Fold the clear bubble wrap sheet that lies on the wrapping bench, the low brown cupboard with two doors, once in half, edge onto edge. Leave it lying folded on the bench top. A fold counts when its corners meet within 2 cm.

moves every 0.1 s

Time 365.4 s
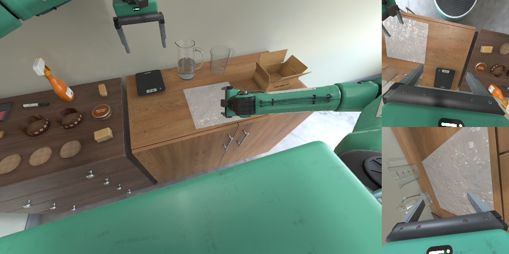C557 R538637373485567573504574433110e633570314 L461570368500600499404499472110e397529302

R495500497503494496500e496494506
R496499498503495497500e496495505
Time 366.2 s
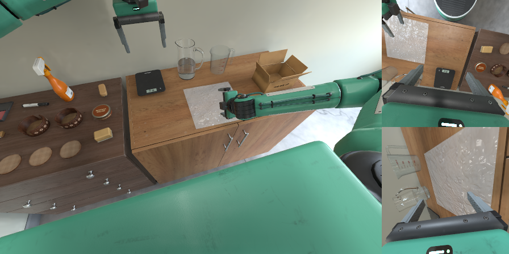C557 R536637372481565574516576437110e631567316 L461570368500600499404499472110e397529302

hold
hold
R499498498
hold
R499498498
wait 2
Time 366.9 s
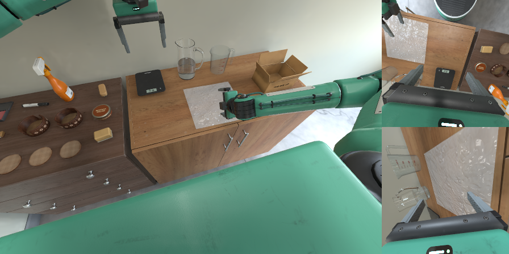C557 R536637371481565574516576437110e631567316 L461570368500600499404499472110e397529302

R500508499501499500464
R500517499501499500460
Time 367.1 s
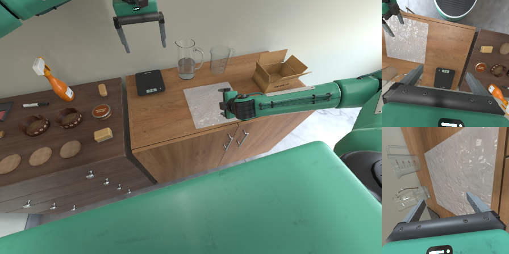C557 R536638372480564574516577438095e631567316 L461570368500600499404499472110e397529302

R500521498500500500460
R499520498500500500460
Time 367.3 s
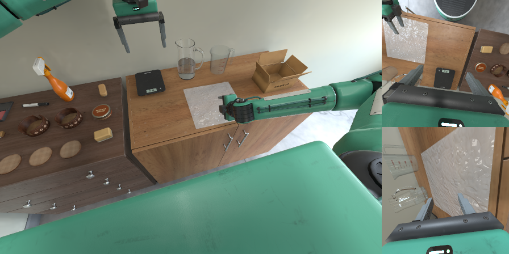C557 R536643371480564574516577438055e630569316 L461570368500600499404499472110e397529302

R499520499500500500477
R499518499e493507506
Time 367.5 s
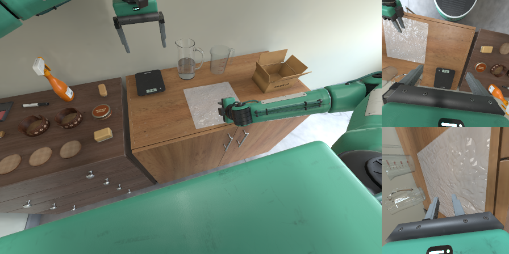C557 R536648371480564574516577438032e629572317 L461570368500600499404499472110e397529302

R499510499e495503505
hold
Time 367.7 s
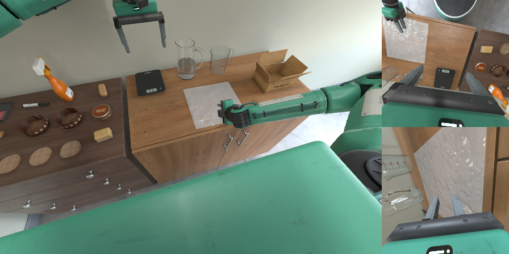C557 R536651372480564574516577438032e628572318 L461570368500600499404499472110e397529302

hold
hold
R500500499
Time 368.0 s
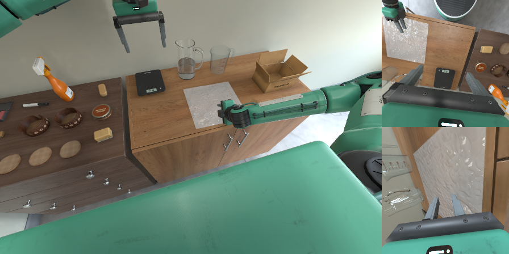C557 R536650371480564574516577438032e628572318 L461570368500600499404499472110e397529302

R500503499
R499505499
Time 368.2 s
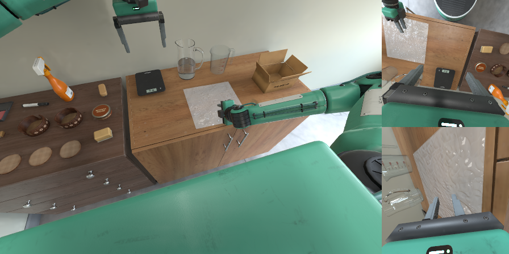C557 R536651372480564574516577438032e628573318 L461570368500600499404499472110e397529302

R499505499
R500504499
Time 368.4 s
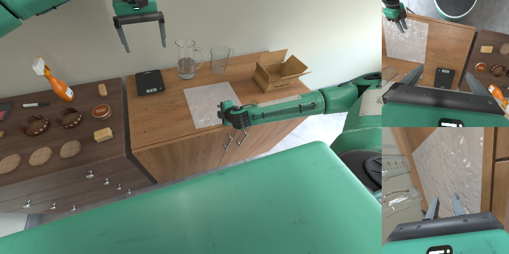C557 R536652372480564574516577438032e628573318 L461570368500600499404499472110e397529302

R500499499
hold
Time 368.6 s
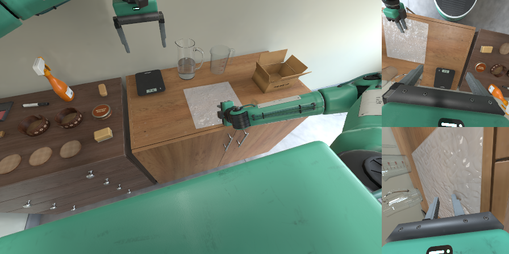C557 R536652372480564574516577438032e628573319 L461570368500600499404499472110e397529302

hold
hold
